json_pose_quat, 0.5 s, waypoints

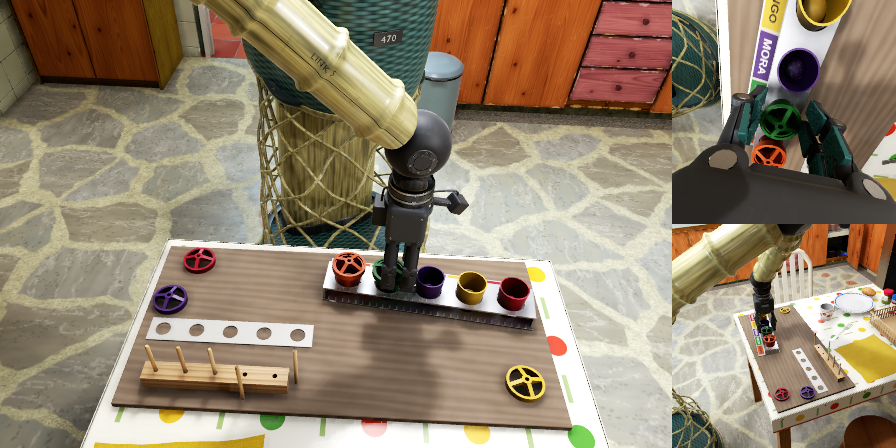R 600 -144 780, 0 0 -100, 87 -50 0, 52. Camera 1096 -445 1401, -68 26 -68, 35 94 2
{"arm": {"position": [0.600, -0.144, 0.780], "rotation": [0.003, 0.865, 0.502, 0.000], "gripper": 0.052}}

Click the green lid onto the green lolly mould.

{"arm": {"position": [0.600, -0.144, 0.790], "rotation": [0.003, 0.864, 0.503, 0.001], "gripper": 0.043}}
